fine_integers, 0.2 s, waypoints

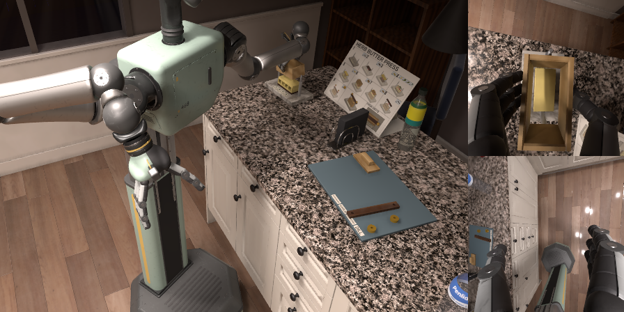R 379 -384 452, 43 8 -90, -38 -89 -26, 126, tips 0 -75 145, 23 74 147, 0 74 147, -23 74 147. L -23 861 164, -33 25 -91, 39 91 12, 69, tips 0 46 145, 23 -41 147, 0 -41 147, -23 -41 147. Base. Camera 922 -891 1187, -45 63 -63, 81 59 1
37895,-38386,45174,-28215,6578,-6049,12610,0,-7532,14508,2303,7366,14673,0,7366,14673,-2303,7365,14673,-2269,86103,16368,-5193,-26997,-2707,6908,0,4554,14478,2303,-4128,14656,0,-4124,14674,-2303,-4108,14657,0,0,0

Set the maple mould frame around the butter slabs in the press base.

37963,-38397,45145,-28220,6584,-6039,12610,0,-7528,14510,2303,7360,14675,0,7360,14675,-2303,7360,14675,-2408,86892,14210,-5083,-26402,-1622,5389,0,3002,14298,2303,-3167,14570,0,-3253,14552,-2303,-3141,14566,-14,6,2
